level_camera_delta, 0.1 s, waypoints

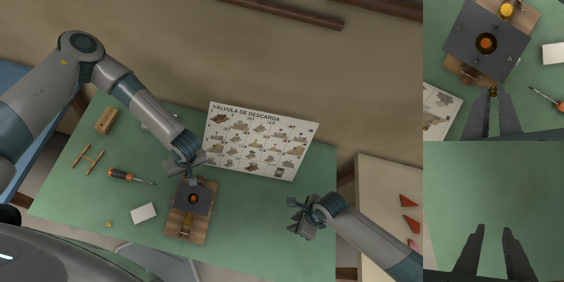R 378 889 133, 0 100 0, 48 0 88, 31. L -11 868 289, 0 100 0, -90 0 -44, 13. Base. Camera 1037, 9 89 45, 100 -10 0

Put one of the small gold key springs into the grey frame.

R499500500501500501500 L546502464500503499488 B500500500
